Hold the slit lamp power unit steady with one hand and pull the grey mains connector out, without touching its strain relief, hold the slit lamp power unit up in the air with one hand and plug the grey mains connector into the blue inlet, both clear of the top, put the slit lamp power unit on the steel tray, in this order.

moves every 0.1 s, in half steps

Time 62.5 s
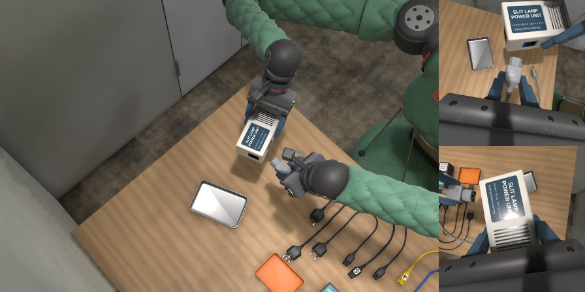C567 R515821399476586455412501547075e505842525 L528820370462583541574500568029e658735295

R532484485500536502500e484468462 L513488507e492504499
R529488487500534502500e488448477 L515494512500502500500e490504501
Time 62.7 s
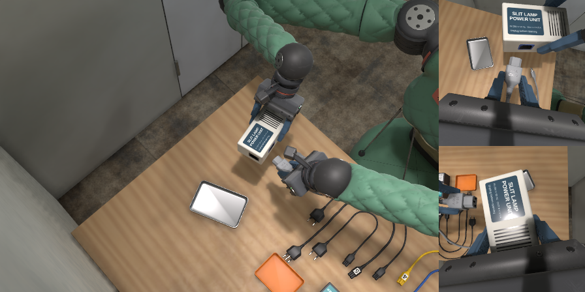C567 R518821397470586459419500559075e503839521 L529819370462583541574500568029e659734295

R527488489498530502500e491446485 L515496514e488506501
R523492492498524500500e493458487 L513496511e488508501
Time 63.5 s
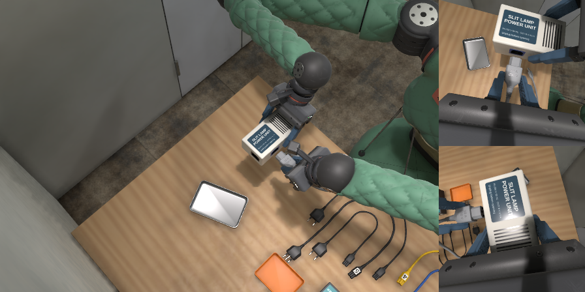C567 R523820395463586465433501574075e501827518 L531819373462583541574500567029e660733296

hold
hold
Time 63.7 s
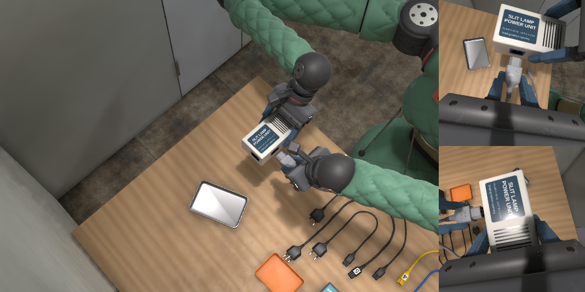C567 R523820395462586466433500574075e501827518 L531819373462583541574500567029e660733296

L500496504
L497496506500498500500
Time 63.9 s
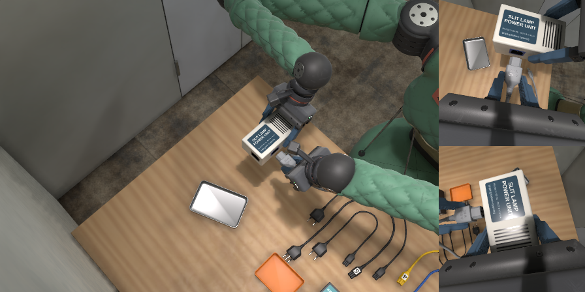C567 R523820395462586466433500574075e501827518 L531818373462583541574500567029e660733296

L495498510
L493498511
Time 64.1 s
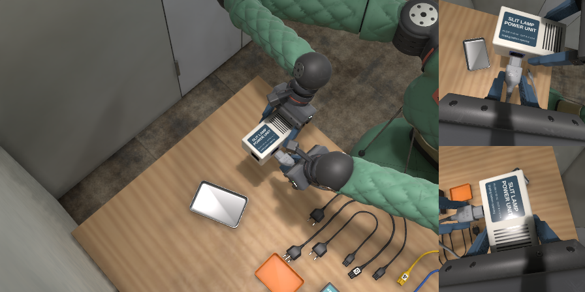C567 R523820395462586466433500574075e501827518 L530818374462583541574500568029e659733297

L493496511
L495496510
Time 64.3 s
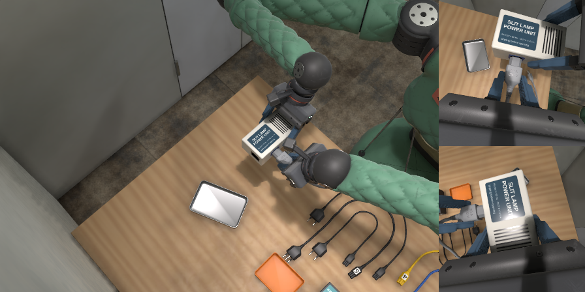C567 R522820395462586466433500574075e501827518 L529819376462583541574500568029e657733298

L497496508
L497496506
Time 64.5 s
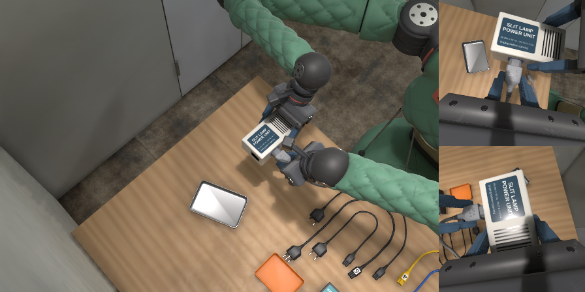C567 R522820395462586466433500574075e501827518 L528819376462583541574500568029e656733298

L500496504
hold
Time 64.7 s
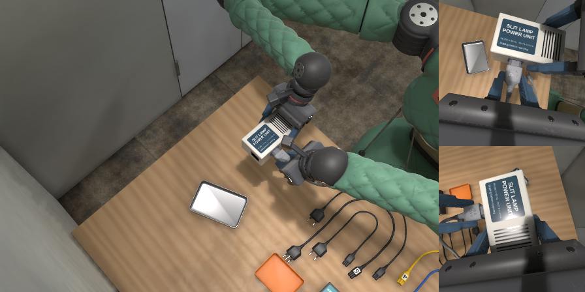C567 R522820395462586466433500574075e501827518 L528819377462583541574500568029e656733299

R504492498498500502500
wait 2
R506492499 L502496504
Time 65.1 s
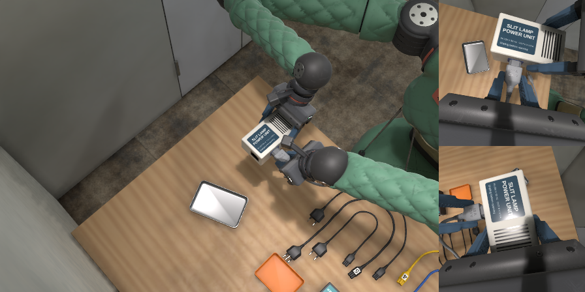C567 R522820395462586466433500575075e501827518 L528818377462583541573500568029e656732299

R508492497498498502500 L499496506
R511492493498494502500 L495496510502500502500
